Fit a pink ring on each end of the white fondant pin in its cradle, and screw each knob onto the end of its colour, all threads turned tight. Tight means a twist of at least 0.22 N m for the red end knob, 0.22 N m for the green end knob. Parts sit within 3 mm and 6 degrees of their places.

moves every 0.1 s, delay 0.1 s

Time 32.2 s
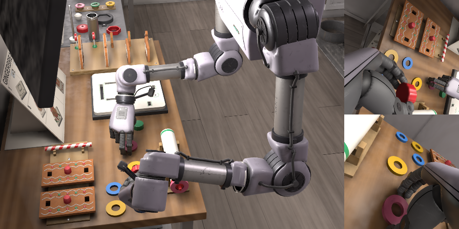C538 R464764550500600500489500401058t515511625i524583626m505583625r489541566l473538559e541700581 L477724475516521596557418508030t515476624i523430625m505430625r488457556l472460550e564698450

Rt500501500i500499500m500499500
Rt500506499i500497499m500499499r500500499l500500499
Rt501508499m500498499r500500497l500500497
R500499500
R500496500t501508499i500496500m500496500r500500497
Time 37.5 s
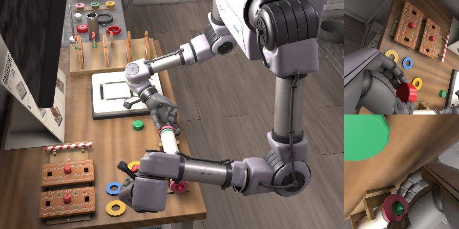C538 R495754555517499401575565512048t514515625i523578626m505577625r488542557l472540551e539695606 L477724475516521596557418508031t516476624i523430625m505430625r488457556l472460550e564698450

Lt500487497
Rt501499500i500501500m500501499
Rt500499500i500502500m500502500
Rt500495500i500505500m500505500
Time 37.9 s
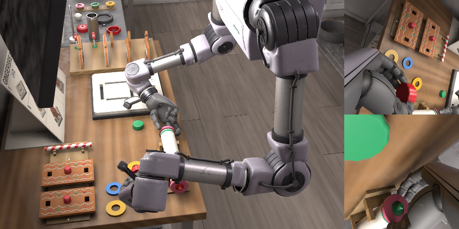C538 R495754555517499401575565512050t515514625i523579625m505578625r488542557l472540551e539695606 L477724475516521596557418508031t515476624i523430625m505430625r488457556l472460550e564698450

Rt500495500i501505500m500506500r500498504l500499504
Rm500504500r500499505
Ri500501500r500499505l500499505
R500500502r500499505l500499504
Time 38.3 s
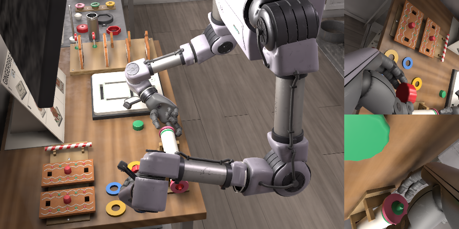C538 R495754555517499401575565512060t515510625i524584625m505584625r488541561l473539555e539695606 L477724475516521596557418508031t515476624i523430625m505430625r488457556l472460550e564698450

R499500505r500499504l500499504
R498498510499499502500
R496495515496498507500
R496492519492495514500r500500501
